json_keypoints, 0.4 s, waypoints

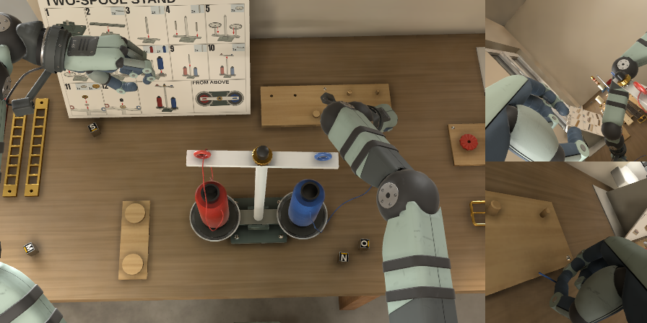R 637 -258 783, 0 1 -100, 51 -86 -1, 0, tips 14 34 91, 16 42 92, 6 36 59, -8 34 53. L 524 175 1211, -13 -62 -77, -1 78 -63, 9, tips 14 -24 91, 15 -55 91, 5 -37 62, -8 -34 55. Base. Camera 136 28 1935, 35 1 -94, -1 -100 -1
{"right": {"points": [637.4, -258.5, 902.8, 631.8, -249.2, 782.9, 641.9, -266.5, 782.8], "thumb": [14.1, 34.2, 91.1], "index": [16.3, 42.1, 91.8], "middle": [5.7, 36.3, 59.3], "ring": [-8.4, 34.5, 52.8]}, "left": {"points": [540.2, 249.7, 1303.2, 523.8, 186.3, 1201.6, 524.2, 163.6, 1219.8], "thumb": [14.2, -24.0, 90.6], "index": [14.7, -54.8, 91.4], "middle": [5.3, -36.6, 62.4], "ring": [-8.4, -34.0, 55.3]}, "base": [0.0, 0.0, 0.000]}

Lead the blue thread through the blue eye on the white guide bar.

{"right": {"points": [649.0, -267.2, 902.2, 645.5, -258.0, 782.2, 651.8, -276.9, 782.3], "thumb": [14.4, 36.2, 90.1], "index": [16.8, 39.3, 90.3], "middle": [5.7, 36.3, 59.5], "ring": [-8.4, 34.5, 52.0]}, "left": {"points": [540.5, 250.0, 1303.0, 524.0, 186.7, 1201.4, 524.4, 163.9, 1219.7], "thumb": [14.1, -23.9, 90.7], "index": [14.0, -54.5, 91.5], "middle": [5.3, -36.7, 62.1], "ring": [-8.4, -34.0, 55.4]}}
